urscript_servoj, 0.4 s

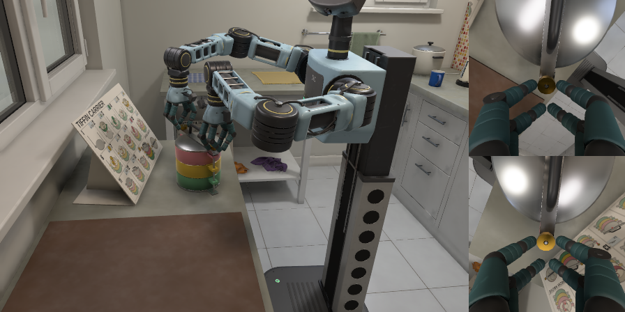R joints 106 20 -105 75 107 -85 14, 541 -82 175, 0 0 -100, 79 61 0, 26, tips 18 -22 130, 19 20 130, -19 10 128, -19 -10 128. L joints 90 39 -81 112 -87 98 -69, 417 107 175, 0 0 -100, -79 -61 0, 26, tips 18 21 131, 19 -21 131, -19 -8 127, -19 8 127. Torso joints 709. Base. Camera 441 1114 636, -7 -90 -44, -100 6 2
servoj([1.8446, 0.3521, -1.8245, 1.3009, 1.8594, -1.4897, 0.2469]) # right
rq_move(196) # right
set_thumb([0.018, -0.022, 0.130]) # right
set_index([0.019, 0.020, 0.130]) # right
set_middle([-0.019, 0.010, 0.128]) # right
set_ring([-0.019, -0.010, 0.128]) # right
servoj([1.5716, 0.6837, -1.4171, 1.9614, -1.5166, 1.7102, -1.2041]) # left
rq_move(197) # left
set_thumb([0.018, 0.021, 0.131]) # left
set_index([0.019, -0.021, 0.131]) # left
set_middle([-0.019, -0.008, 0.127]) # left
set_ring([-0.019, 0.008, 0.127]) # left
set_torso([0.709])
set_base([0.000, 0.000, 0.0000])

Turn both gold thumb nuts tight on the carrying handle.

servoj([1.8029, 0.3018, -1.7699, 1.2330, 1.8147, -1.5249, -0.6267]) # right
rq_move(205) # right
set_thumb([0.018, -0.021, 0.130]) # right
set_index([0.019, 0.017, 0.130]) # right
set_middle([-0.019, 0.016, 0.130]) # right
set_ring([-0.019, -0.016, 0.130]) # right
servoj([1.6020, 0.6481, -1.4496, 1.9642, -1.4988, 1.6909, -0.2895]) # left
rq_move(212) # left
set_thumb([0.018, 0.017, 0.130]) # left
set_index([0.019, -0.015, 0.129]) # left
set_middle([-0.019, -0.013, 0.129]) # left
set_ring([-0.019, 0.013, 0.129]) # left
set_base([0.000, 0.000, -0.0002])
